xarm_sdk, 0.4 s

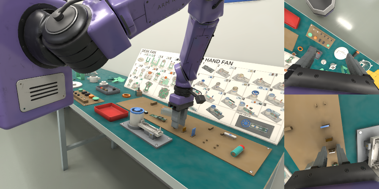R 452 -377 24, 0 0 -100, -91 41 0, 31. L 510 280 329, 0 0 -100, 0 100 0, 94. Base. Camera -196 -498 342, 87 38 -31, 42 -90 6
right.set_servo_cartesian([451.8, -377.2, 23.7, 179.9, 0.0, -114.2])
right.set_gripper_position(283)
left.set_servo_cartesian([509.8, 279.8, 329.4, -180.0, 0.0, -180.0])
left.set_gripper_position(850)
base.move(0.0, 0.0, 0.0)

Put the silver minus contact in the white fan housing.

right.set_servo_cartesian([451.7, -377.7, 28.5, 179.9, 0.0, -114.2])
right.set_gripper_position(75)
base.move(0.2, 0.0, 0.0)
